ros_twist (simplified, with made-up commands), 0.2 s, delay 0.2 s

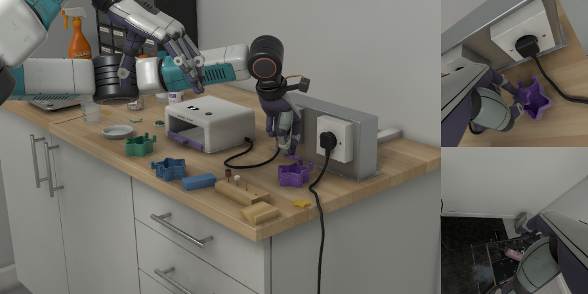R 497 1 342, 0 0 -100, 100 0 0, 93, tips 15 -10 122, 21 103 119, 4 105 123, -13 105 119, -28 101 98. L 659 434 72, -11 -25 -96, -37 -89 28, 0, tips 23 -53 116, 21 -84 123, 7 -36 87, -9 -32 81, -18 -32 72. Camera 720 -1048 627, -12 93 -34, 99 12 -3

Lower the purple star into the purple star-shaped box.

right_twist: {linear: {x: 0.011, y: -0.010, z: 0.000}, angular: {x: 0.00, y: 0.00, z: -0.02}}
right_gripper: {position: 0.093}
right_thumb: {thumb_x: 0.000, thumb_y: 0.000, thumb_z: 0.000}
right_index: {index_x: 0.000, index_y: 0.000, index_z: 0.000}
right_middle: {middle_x: 0.000, middle_y: 0.000, middle_z: 0.000}
right_ring: {ring_x: 0.000, ring_y: 0.000, ring_z: 0.000}
right_little: {little_x: 0.000, little_y: 0.000, little_z: 0.000}
left_twist: {linear: {x: 0.019, y: -0.027, z: -0.019}, angular: {x: 0.00, y: 0.01, z: -0.06}}
left_gripper: {position: 0.000}
left_thumb: {thumb_x: 0.000, thumb_y: 0.000, thumb_z: 0.000}
left_index: {index_x: 0.000, index_y: 0.000, index_z: 0.000}
left_middle: {middle_x: 0.000, middle_y: 0.000, middle_z: 0.000}
left_ring: {ring_x: 0.000, ring_y: 0.000, ring_z: 0.000}
left_little: {little_x: 0.000, little_y: 0.000, little_z: 0.000}
